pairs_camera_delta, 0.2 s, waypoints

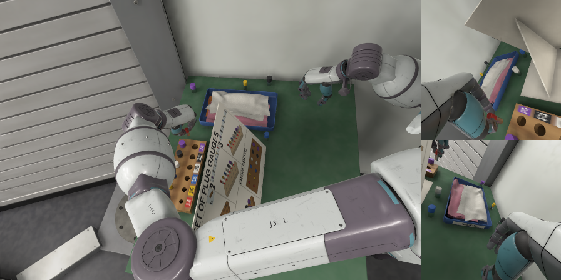R 383 -156 1053, 15 52 84, -74 -51 44, 36, tips 21 29 154, 30 86 154, 6 86 154. L -89 -40 1035, 6 34 94, -73 65 -19, 0, tips 21 -44 153, 24 -72 155, 9 -55 79. Base. Camera 945, -14 -52 -84

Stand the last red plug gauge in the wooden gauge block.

R: position x=+0 y=+0 z=+0 rotation rx=+0.0 ry=+0.1 rz=+0.0 thumb thumb_x=+0 thumb_y=+0 thumb_z=-1 index index_x=+0 index_y=+0 index_z=+0 middle middle_x=+0 middle_y=+0 middle_z=+0 | L: position x=+1 y=+36 z=-21 rotation rx=+1.2 ry=+3.1 rz=+3.5 thumb thumb_x=+3 thumb_y=-22 thumb_z=-8 index index_x=+4 index_y=+23 index_z=-9 middle middle_x=+0 middle_y=+0 middle_z=+0 | base forward=+0 left=+0 turn_left=+0.0
